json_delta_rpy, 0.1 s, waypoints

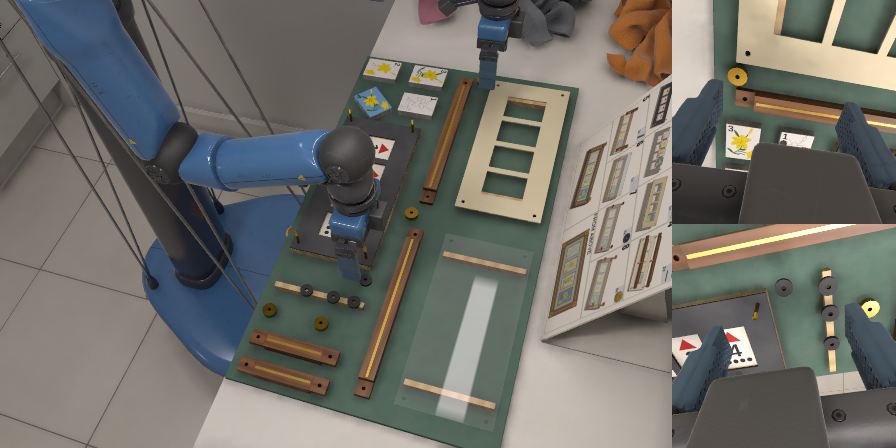R 456 -232 121, 0 0 -100, 0 -100 0, 94. L 568 214 120, 0 0 -100, 0 -100 0, 94. Base. Camera 725 -796 1074, -28 51 -82, 94 33 -11

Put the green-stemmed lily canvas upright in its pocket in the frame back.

{"right": {"position": {"x": 0.2, "y": 0.0, "z": -0.5}}, "left": {"position": {"x": -6.7, "y": 2.3, "z": -3.3}, "rotation": {"roll": 0.0, "pitch": 0.0, "yaw": -4.0}, "grip": 0.85}, "base": {"forward": 0.2, "left": 0.1, "turn_left": 0.0}}
